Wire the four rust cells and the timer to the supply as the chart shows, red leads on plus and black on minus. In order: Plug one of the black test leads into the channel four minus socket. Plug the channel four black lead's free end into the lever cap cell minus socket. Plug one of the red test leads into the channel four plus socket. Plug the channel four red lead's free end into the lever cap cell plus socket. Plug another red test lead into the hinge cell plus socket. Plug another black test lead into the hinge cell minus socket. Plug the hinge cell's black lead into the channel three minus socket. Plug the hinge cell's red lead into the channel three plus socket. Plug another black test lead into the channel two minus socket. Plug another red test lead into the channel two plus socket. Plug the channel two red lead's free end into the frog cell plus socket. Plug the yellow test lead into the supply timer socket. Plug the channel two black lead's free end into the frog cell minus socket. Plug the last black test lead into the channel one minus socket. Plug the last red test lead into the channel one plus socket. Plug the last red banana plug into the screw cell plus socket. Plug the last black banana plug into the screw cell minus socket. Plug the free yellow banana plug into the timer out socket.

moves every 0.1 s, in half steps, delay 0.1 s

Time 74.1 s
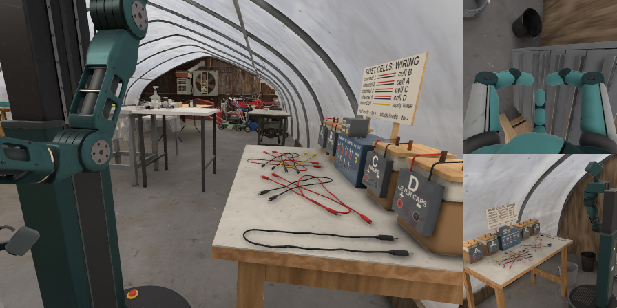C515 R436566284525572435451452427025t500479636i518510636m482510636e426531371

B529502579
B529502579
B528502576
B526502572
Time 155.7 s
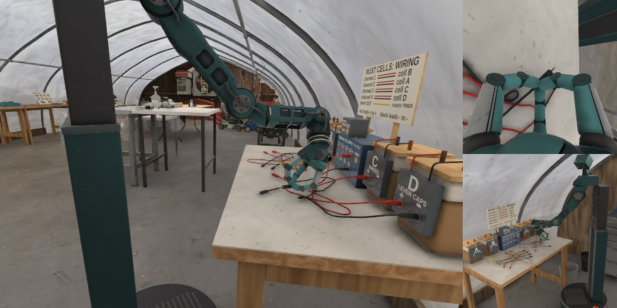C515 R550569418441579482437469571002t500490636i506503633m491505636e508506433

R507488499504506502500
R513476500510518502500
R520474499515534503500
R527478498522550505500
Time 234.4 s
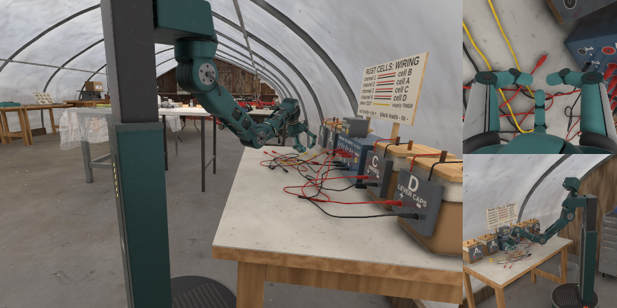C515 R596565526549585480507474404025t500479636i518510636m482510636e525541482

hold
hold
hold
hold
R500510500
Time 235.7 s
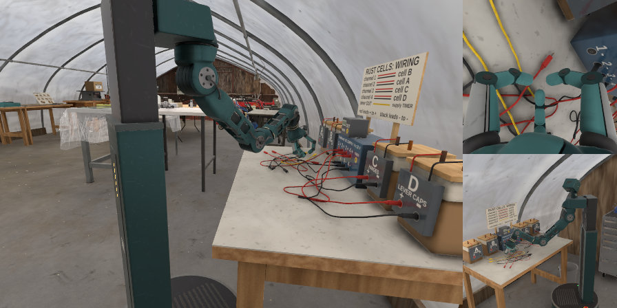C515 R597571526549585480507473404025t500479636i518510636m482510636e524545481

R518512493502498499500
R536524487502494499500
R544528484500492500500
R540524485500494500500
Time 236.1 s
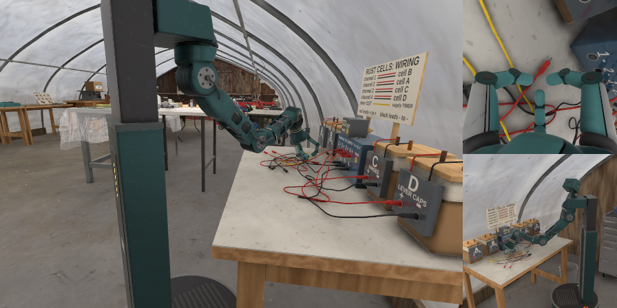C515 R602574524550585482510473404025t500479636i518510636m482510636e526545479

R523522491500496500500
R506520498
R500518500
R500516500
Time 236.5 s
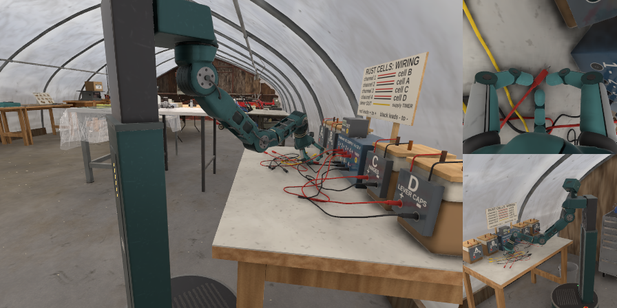C515 R606579522550585483512473404025t500479636i518510636m482510636e528544478

hold
Rt500501500m500500501
R500510500
Rt500505500i496498500m503498501
hold
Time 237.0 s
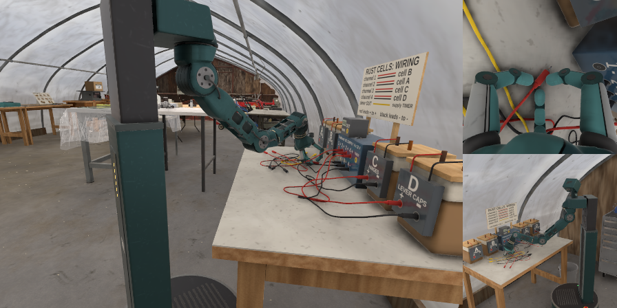C515 R606580522551585483512474404024t500479636i518510636m482510636e528544477

Rt500504500i496498500m504498500
Rt500504500i496497500m504498500
Rt500504500i496497500m504498500
Ri496497500m504498501
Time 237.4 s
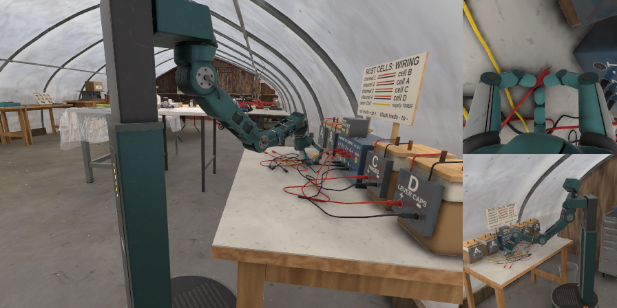C515 R606580522550585483512473404015t500484636i514508637m486508636e528544478

Rt500499500i501500500
R500508500m504498500
Rm504497500
Rm504498500
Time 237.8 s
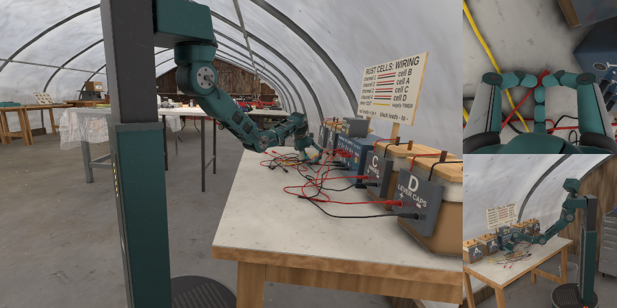C515 R606580522551585483512473404011t500485636i512507636m489506636e528544477

Rt500501500i498499499m501499499
Rt500503498i495497497m503498497
R500502500
R500492500t500504498m504498497
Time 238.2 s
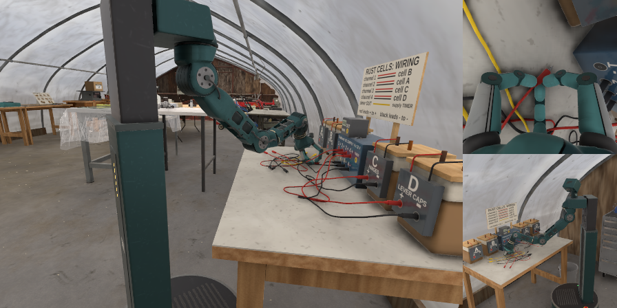C515 R606580522551585483512474404009t500485636i512507636m491505636e528544477

R500476500499500496500t500505498m505497496
R500460500497500490500t500505497m506496495
R498456501495500488500t500505498i496498498
R498460501495500488500i495497498m507496495
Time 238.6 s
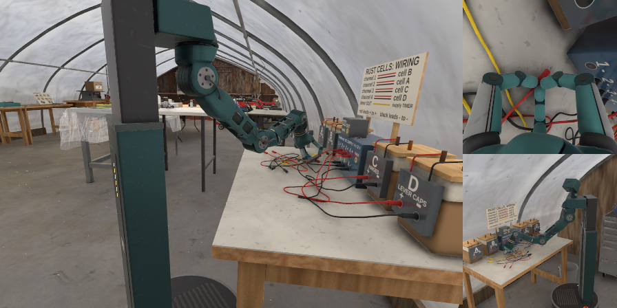C515 R606575522554583482511472405005t500487636i509505634m492505636e527544478

R500472500498500491500
Rt500505497
R500498500499502498500t500505497m508495494
Ri497498498
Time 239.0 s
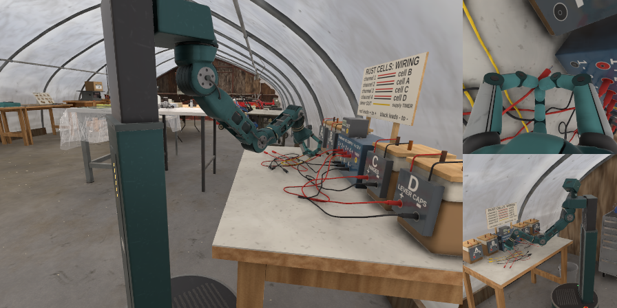C515 R606569522558579481510470405003t500488636i506504633m492505636e526544479

R500500500500500500500
R500498500
R498484504
R492466512502498499500
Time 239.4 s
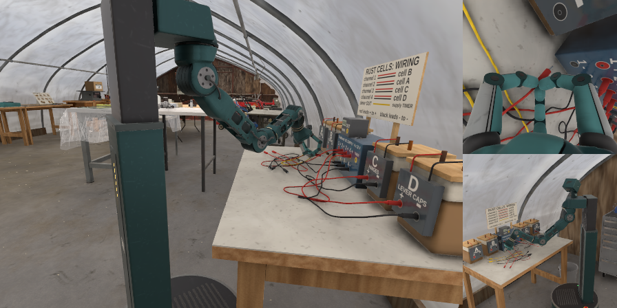C515 R606569522559579480509469405003t500488636i506504633m492505637e526544479

R479456537506498498500
R466456565509496495500
R458472586512494492500
R454492594515492493500
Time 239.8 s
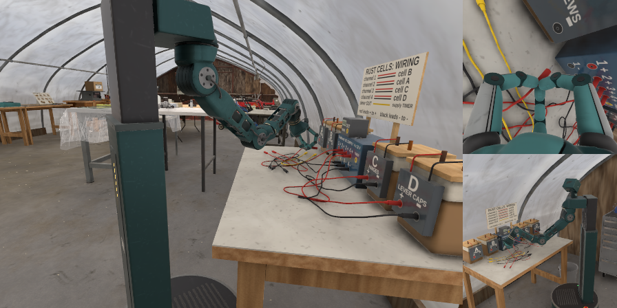C515 R602561531560578484510473404003t500488636i506504633m492505637e525542484

R454502597515492493500
R455504599516492491500
R455504599516492491500t500506497i496498498m509495494
R454506594516492494500t500507496i495497497m510494493
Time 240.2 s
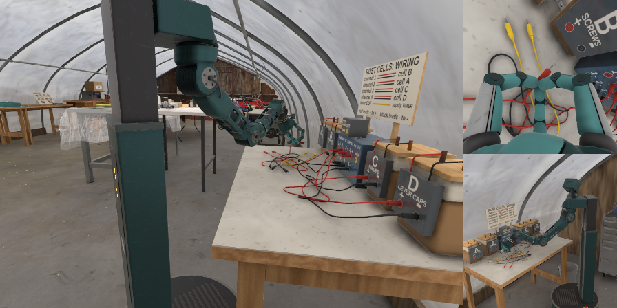C515 R592560552566575496514483403003t500488636i506504633m492505637e518541491

R459504585513492494500t500507495i494497496m511494491
R467504573510494497500t500508495i493496496m512493491
R476502555507496496500t500507495i495497497m511494492
R483502538t500508495i494497496m512493491
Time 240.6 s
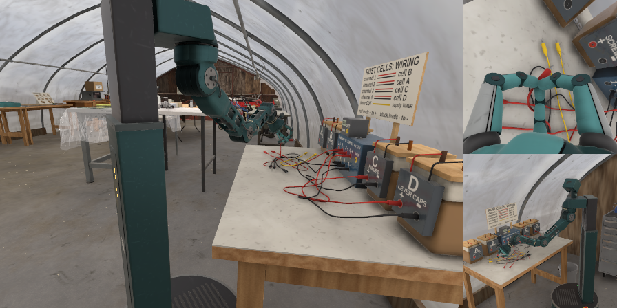C515 R583561572569573507519491402002t500489636i506503633m492505637e513538498

R491500521t500506496i496498498m510495493
R495500507
R497500500503500500500
hold
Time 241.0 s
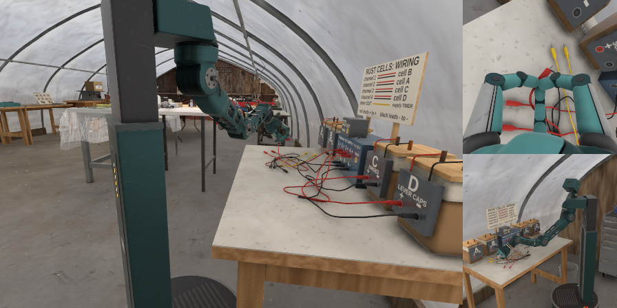C515 R581561577569572508519492402002t500489637i506503634m492505638e512536500

R502500499
hold
hold
hold
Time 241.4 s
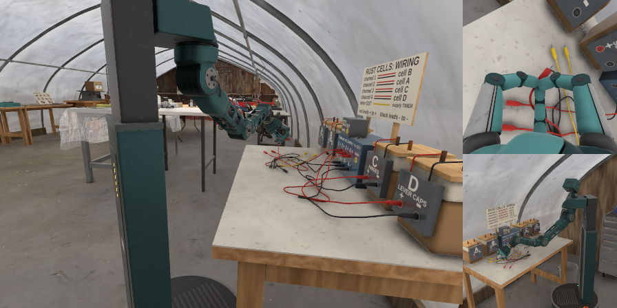C515 R581561577569571509519494402002t500489637i506503634m492505638e512536500

hold
hold
hold
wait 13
R509500489
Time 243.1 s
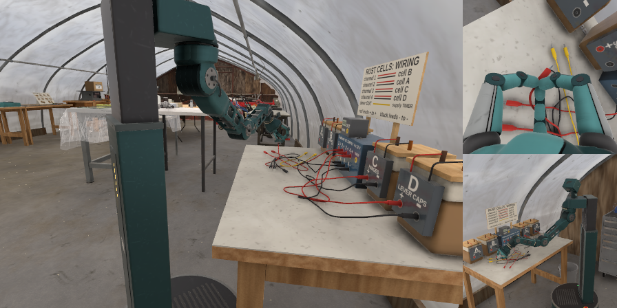C515 R581561577569572509519494402002t500489637i506503634m492505638e512536500

R517498477
R520498475
R519498479
R510500487498500501500
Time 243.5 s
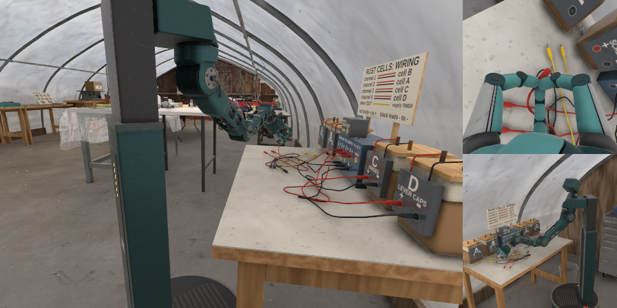C515 R584561573569571509519494402002t500489637i506503634m492505638e513538498

hold
hold
hold
hold
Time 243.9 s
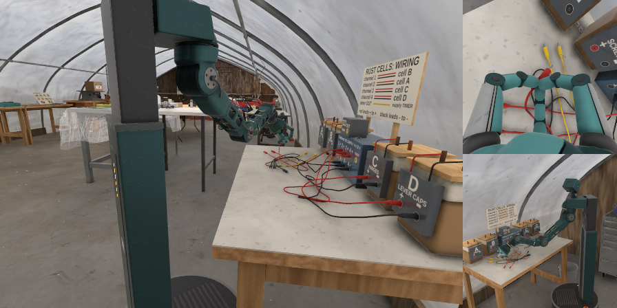C515 R585561572569572509519493402002t500489637i506503634m492505638e514538497

B496500508
B488500524
B479499541
R492494499 B473499555
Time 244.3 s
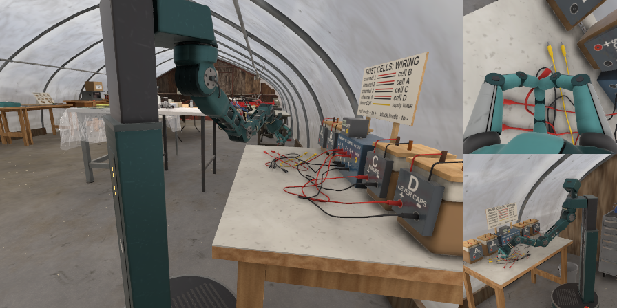C515 R579561574568572511522493403002t500489637i506503634m492505638e510538497

R492494499502498499500 B469498562
R497498500 B467498565
B468498562
B473499554
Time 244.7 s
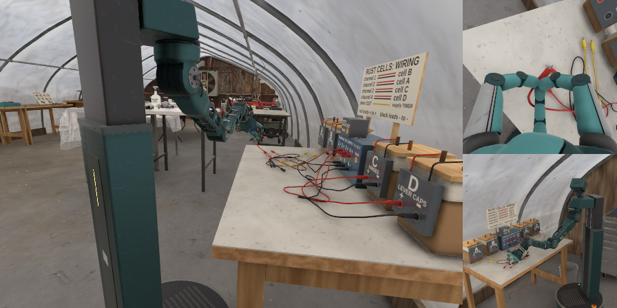C515 R539561586565572524541494409002t500489637i506503634m492505638e486538497

B479499541
R504502502 B487499525
R507502502
R508502501 B501500499
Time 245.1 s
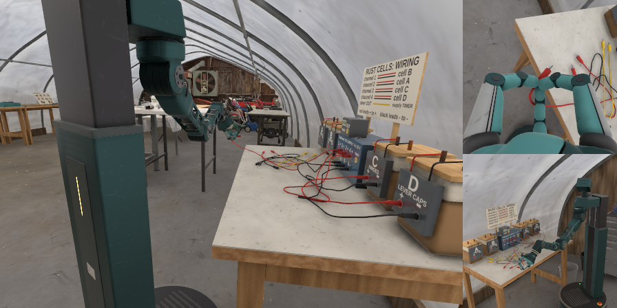C515 R509560589562572532552494415002t500489637i506503634m492505638e468539495

B503500497
B505500496
B506500495
B507500495
